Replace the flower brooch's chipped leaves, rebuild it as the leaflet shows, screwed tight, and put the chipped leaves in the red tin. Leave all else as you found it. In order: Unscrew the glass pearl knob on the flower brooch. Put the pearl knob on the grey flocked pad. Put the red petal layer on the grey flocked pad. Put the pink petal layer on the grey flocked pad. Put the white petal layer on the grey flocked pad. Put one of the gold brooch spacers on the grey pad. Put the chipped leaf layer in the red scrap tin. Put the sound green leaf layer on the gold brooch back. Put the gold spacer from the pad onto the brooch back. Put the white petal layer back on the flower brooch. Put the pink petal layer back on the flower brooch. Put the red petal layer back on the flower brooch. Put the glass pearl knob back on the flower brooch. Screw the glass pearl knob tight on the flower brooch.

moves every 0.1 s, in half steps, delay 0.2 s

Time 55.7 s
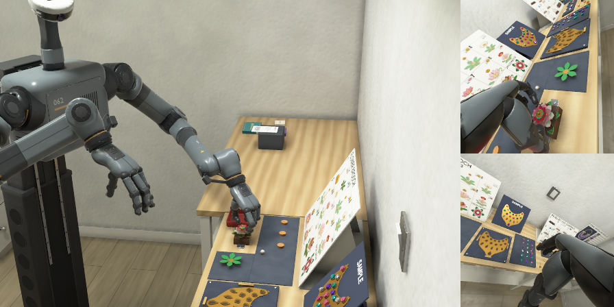C523 R441656550500600500584500445096t517487622i529606623m506607625r482607621e339645547 L511733651500600500438500579025t517482608i527425609m506456575r487460567e447674745

Lt500498500i500505500
Lt500498500i500505500
hold
Lt500497500i500505500
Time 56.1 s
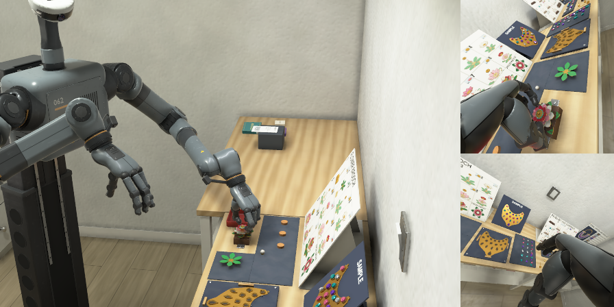C523 R441656550500600500584500445096t517487622i529606623m506607625r482607621e339645547 L511733651500600500438500578017t517478608i526431609m506456575r487460567e447674745

Lt500497500i500505500
Lt500498500i500499500
Lt500499499i500502499m500500499r500500499
Lm500500497r500500497
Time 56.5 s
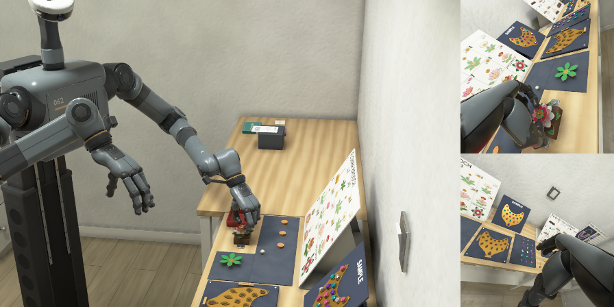C523 R441656550500600500584500445096t517487622i529606623m506607625r482607621e339645547 L511733651500600500438500578013t517476608i526435609m506456575r487460567e447674745

Lt501498499i500504499
Lm500500497r500500497
Lm500500497r500500498
hold
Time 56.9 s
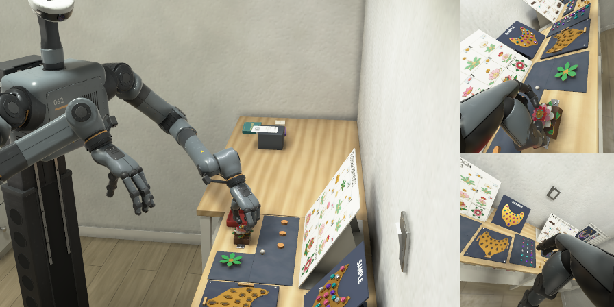C523 R441656550500600500584500445096t517487622i529606623m506607625r482607621e339645547 L511733651500600500438500578013t517475608i526434609m506456573r487460564e447674745

L500496500m500500498r500499498
L500486500
L501476498
L504474498
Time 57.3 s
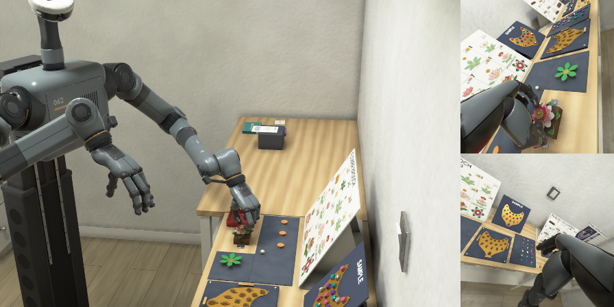C523 R441656550500600500584500445096t517487622i529606623m506607625r482607621e339645547 L511732651500600500438500578013t517475608i526434610m506456570r487459562e447674745

L519480491
L540490482
L559500473
L575502468
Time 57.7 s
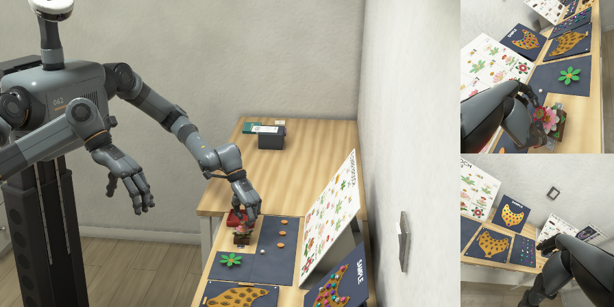C523 R441656550500600500584500445096t517487622i529606623m506607625r482607621e339645547 L513727650500600500438500578013t517475608i526434610m506456569r487459561e449673745

L582508465
L580518464
L571530467
L555542475
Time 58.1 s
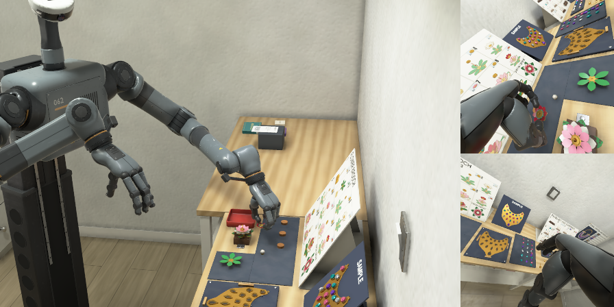C523 R441656550500600500584500445096t517487622i529606623m506607625r482607621e339645547 L528728643499600500438499579013t517475608i526434610m506456569r487459561e458672732

L535544486
L514536495
L503520500
L499508502
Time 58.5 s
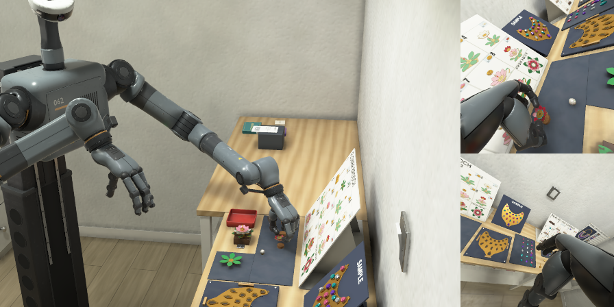C523 R441656550500600500584500445096t517487622i529606623m506607625r482607621e339645547 L541737637499600500438499579013t517475608i526434610m506456569r487459561e463671717

L499502502
hold
hold
L500502500
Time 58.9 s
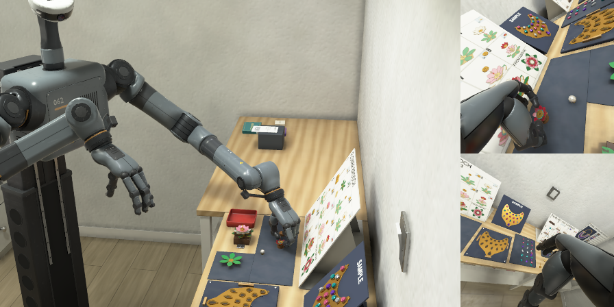C523 R441656550500600500584500445096t517487622i529606623m506607625r482607621e339645547 L541739637500600500438500579013t517475608i526434610m506456569r487459561e463671716

L500506500
L500508500500502500500
L500508500
L500506500
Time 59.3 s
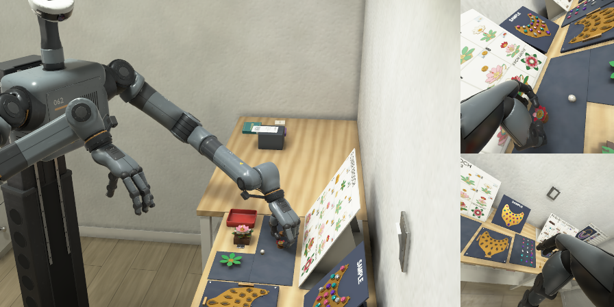C523 R441656550500600500584500445096t517487622i529606623m506607625r482607621e339645547 L541740637500600500438500579013t517475608i526434610m506456569r487459561e463672716

L499500502
hold
hold
L500500500
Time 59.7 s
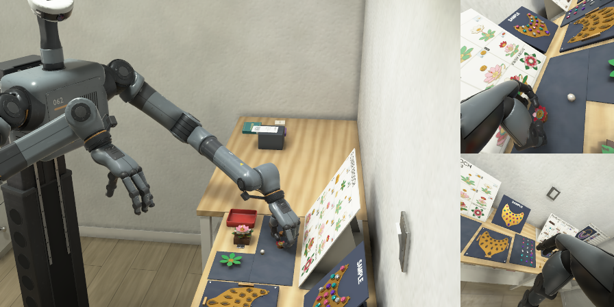C523 R441656550500600500584500445096t517487622i529606623m506607625r482607621e339645547 L541741637500600500439500579013t517475608i526434610m506456569r487459561e463672715

hold
hold
Lt500499500i500502499
Lt500499500i500501500
Lt500501500i500499500
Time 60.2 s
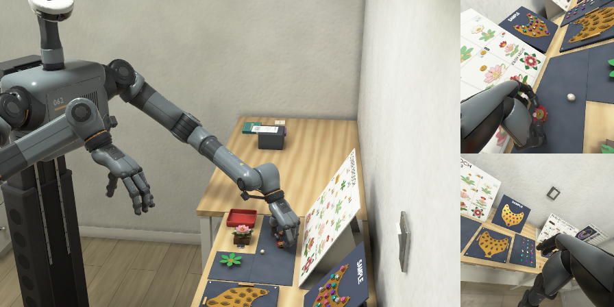C523 R441656550500600500584500445096t517487622i529606623m506607625r482607621e339645547 L541741637500600500439500579013t517475608i526434610m506456569r487459561e463672715

Lt500502500i500498500
Lt500503500i500497500
Lt500505500i500494500m500500501r500500501
Lt500508501i501491500m500500503r500501503
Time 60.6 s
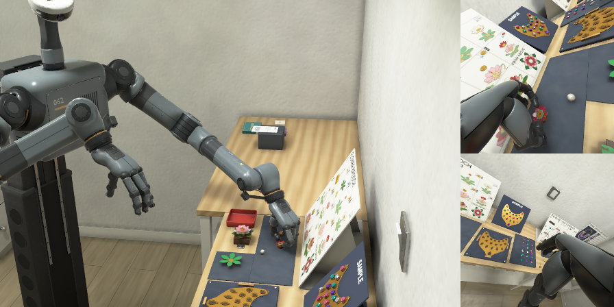C523 R441656550500600500584500445096t517487622i529606623m506607625r482607621e339645547 L541741637500600500439500579014t517476608i526434610m506456569r487459561e463672715

Lt500505500m500500504r500501504
Lt500503499m500500504r500501504
Li500499499
hold
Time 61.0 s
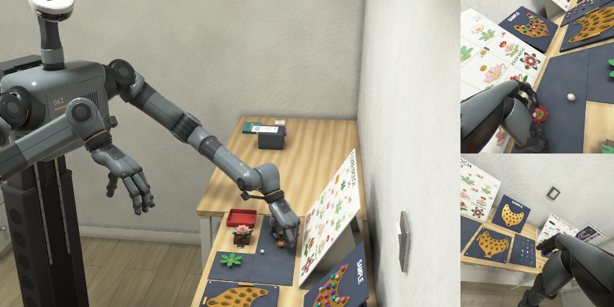C523 R441656550500600500584500445096t517487622i529606623m506607625r482607621e339645547 L541741637500600500439500579026t517483609i527425610m506457572r487460564e463672715

Lm500500501r500500501
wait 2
L500488500t500501500i500499500
L497474500500498500500
L485462507500494500500
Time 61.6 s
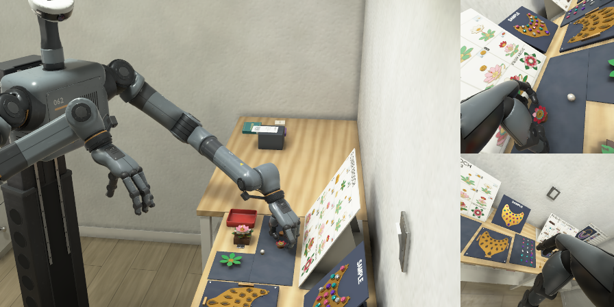C523 R441656550500600500584500445096t517487622i529606623m506607625r482607621e339645547 L541740637500600500439500579026t517483607i527424609m506457575r487460567e463672715

L469454515500490500500
L448456524500482500500
L428466532500474500500
L416482538500470500500
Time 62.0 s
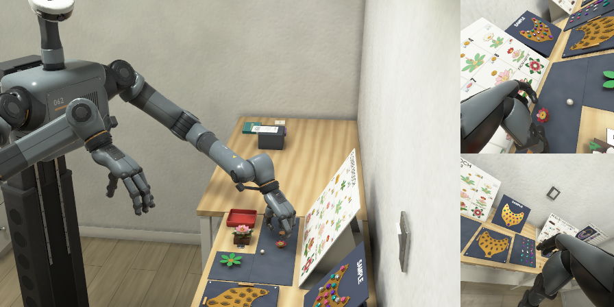C523 R441656550500600500584500445096t517487622i529606623m506607625r482607621e339645547 L536732639500600500434500575027t517484607i527423609m506457575r487460567e461672722

L415496540500470500500
L424502534502472501500
L437502526500478503500
L460512518500486503500
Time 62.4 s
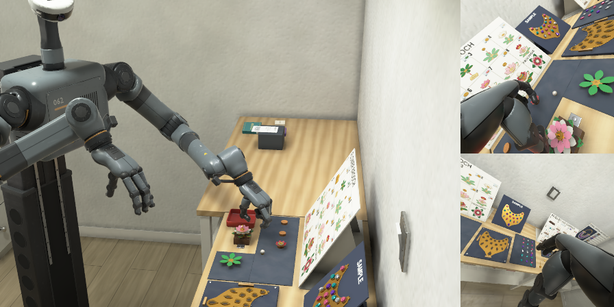C523 R441656550500600500584500445096t517487622i529606623m506607625r482607621e339645547 L518728648501600500419501559028t517484607i527423609m506457575r487460567e449678736

L481524509502494501500
L493528503
L497528500
L498518499500500500500
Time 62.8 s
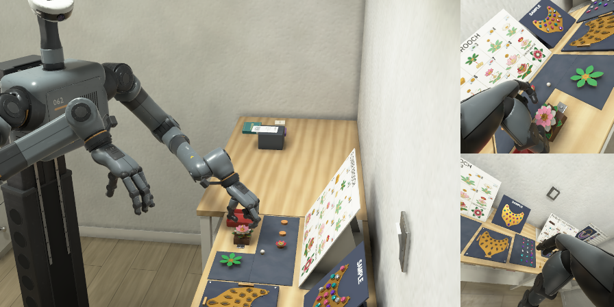C523 R441656550500600500584500445096t517487622i529606623m506607625r482607621e339645547 L511731651500600500414500551028t517484607i527423609m506457575r487460567e442681740

hold
hold
Lt500497500i500503500
Lt500495500i499505500
hold
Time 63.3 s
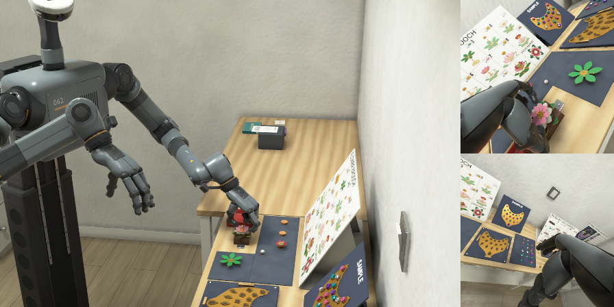C523 R441656550500600500584500445096t517487622i529606623m506607625r482607621e339645547 L511734651500600500414500551027t517484607i527423609m506457575r487460567e441682740

Lt500496500i499505500
Li499505500
Lt500498500
Lt500503500i499505500
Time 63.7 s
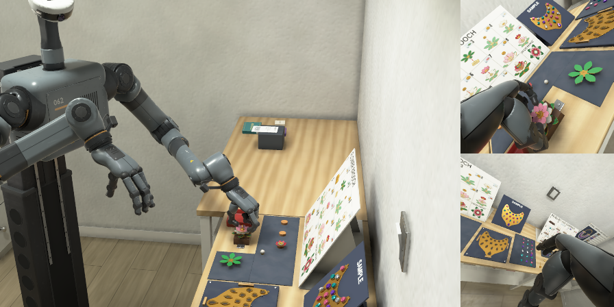C523 R441656550500600500584500445096t517487622i529606623m506607625r482607621e339645547 L511734651500600500414500551019t517479608i526429609m506457575r487460567e441682740

Lt500501500i500501500
Lt501498499i500502499m500500499r500500499
Lm500500497r500500497
Li500502499
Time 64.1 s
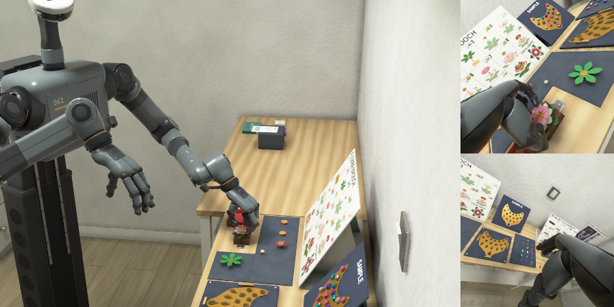C523 R441656550500600500584500445096t517487622i529606623m506607625r482607621e339645547 L511734651500600500414500551019t517480608i526432609m506457575r487460567e441682740

Lt500498500m500500497r500500497
Lm500500497
Lr500499498
hold
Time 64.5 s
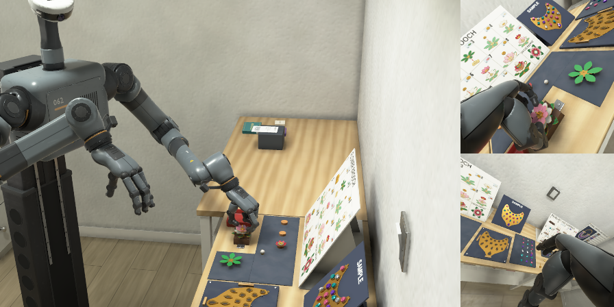C523 R441656550500600500584500445096t517487622i529606623m506607625r482607621e339645547 L511734651500600500414500551018t517478608i526431609m506456571r487460563e441682740

L502498501
L502488501
L502474501
L503468500
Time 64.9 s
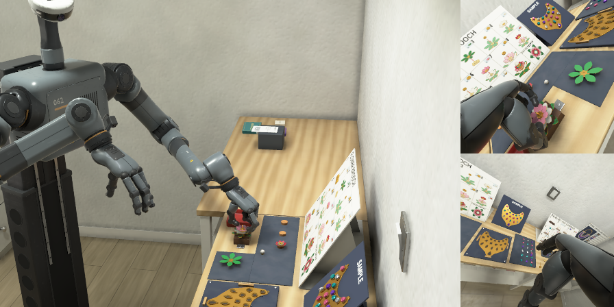C523 R441656550500600500584500445096t517487622i529606623m506607625r482607621e339645547 L511734651500600500414500551018t517478608i526431609m506456570r487459562e441682740

L509470501
L533482506500498500500
L556492508
L575500512
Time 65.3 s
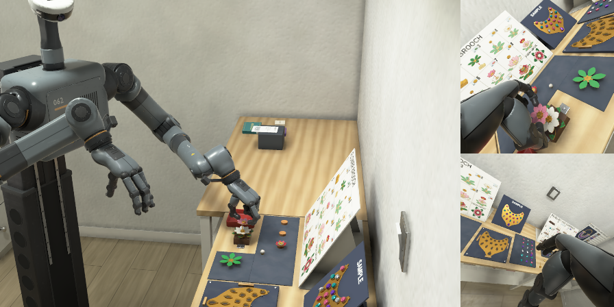C523 R441656550500600500584500445096t517487622i529606623m506607625r482607621e339645547 L513728652500600500414500551018t517478608i526431609m506456570r487459562e442681741

L588504514
L590514515
L583526515
L568538512
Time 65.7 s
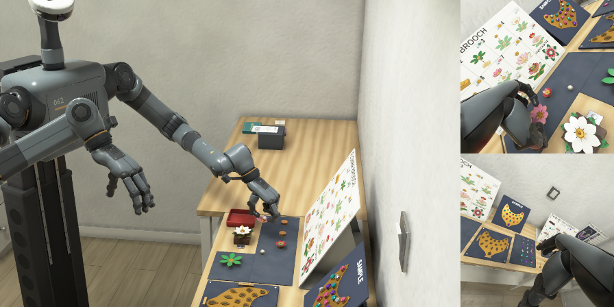C523 R441656550500600500584500445096t517487622i529606623m506607625r482607621e339645547 L530728654500600500414499550018t517478608i526431609m506456569r487459562e449678736

L550544509
L526540504
L506530502
L497516500
